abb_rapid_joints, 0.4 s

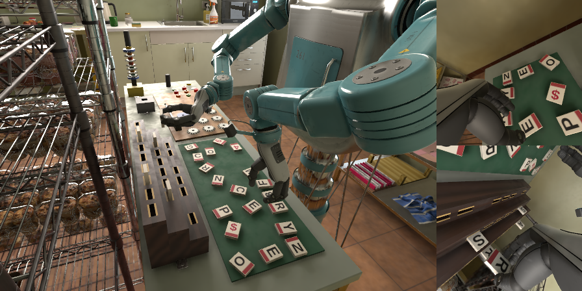R joints 45 44 -81 115 -42 -42 -3, 515 -107 185, 99 -13 -4, 12 97 -19, 28, tips 15 24 125, 21 68 125, 4 67 126. L joints 80 31 -110 117 -108 90 27, 330 160 76, 15 -25 -95, 41 -86 30, 38, tips 15 -20 125, 21 -74 126, 4 -73 126. Torso joints 352. Base. Camera 597 563 501, -30 -79 -53, -94 33 3
T_ROB_R: MoveAbsJ [44.5,44.4,-81.4,115.3,-42.0,-42.3,-3.0], vmax, fine, tool0;
T_ROB_R: g_MoveTo 28.2;
T_ROB_R: Set_thumb [15.1,24.0,124.5];
T_ROB_R: Set_index [20.8,67.8,125.2];
T_ROB_R: Set_middle [3.6,66.7,125.5];
T_ROB_L: MoveAbsJ [80.2,31.2,-110.5,117.0,-107.8,90.1,27.2], vmax, fine, tool0;
T_ROB_L: g_MoveTo 38.4;
T_ROB_L: Set_thumb [14.9,-20.1,124.5];
T_ROB_L: Set_index [21.0,-73.6,125.9];
T_ROB_L: Set_middle [4.0,-73.4,125.5];
Set_torso [352.5];
Set_base [0.0,0.0,0.0];

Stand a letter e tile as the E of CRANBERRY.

T_ROB_R: MoveAbsJ [39.2,42.3,-71.0,100.9,-73.6,-25.8,25.0], vmax, fine, tool0;
T_ROB_R: g_MoveTo 13.6;
T_ROB_R: Set_thumb [15.2,29.4,123.4];
T_ROB_R: Set_index [20.7,65.5,124.7];
T_ROB_R: Set_middle [3.7,64.3,124.7];
T_ROB_L: MoveAbsJ [78.7,22.1,-112.0,107.3,-103.9,95.6,24.5], vmax, fine, tool0;
T_ROB_L: Set_thumb [15.0,-19.9,124.5];
T_ROB_L: Set_index [21.0,-73.7,125.9];
T_ROB_L: Set_middle [4.1,-73.5,125.5];
Set_base [-0.1,-0.1,0.0];
